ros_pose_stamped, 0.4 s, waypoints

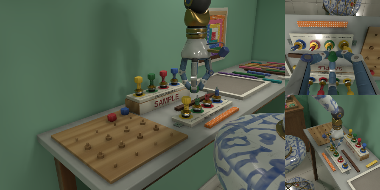R 434 -49 97, 0 0 -100, 31 95 0, 21, tips 0 -18 146, 16 9 146, -17 9 146. Base. Camera -80 468 314, 80 -51 -32, -54 -84 -4
pose: {position: {x: 0.4340, y: -0.0494, z: 0.0968}, orientation: {x: -0.159, y: -0.987, z: -0.002, w: 0.000}}
gripper: {position: 0.0211}
thumb: {thumb_x: 0.0000, thumb_y: -0.0180, thumb_z: 0.1460}
index: {index_x: 0.0161, index_y: 0.0094, index_z: 0.1462}
middle: {middle_x: -0.0166, middle_y: 0.0093, middle_z: 0.1459}
base: {forward: 0.0000, left: 0.0000, turn_left: 0.000}

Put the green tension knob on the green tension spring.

pose: {position: {x: 0.4330, y: -0.0617, z: 0.0913}, orientation: {x: -0.166, y: -0.986, z: 0.002, w: 0.000}}
gripper: {position: 0.0061}
thumb: {thumb_x: 0.0000, thumb_y: -0.0083, thumb_z: 0.1418}
index: {index_x: 0.0037, index_y: 0.0010, index_z: 0.1392}
middle: {middle_x: -0.0039, middle_y: 0.0023, middle_z: 0.1395}
base: {forward: 0.0000, left: -0.0001, turn_left: 0.000}
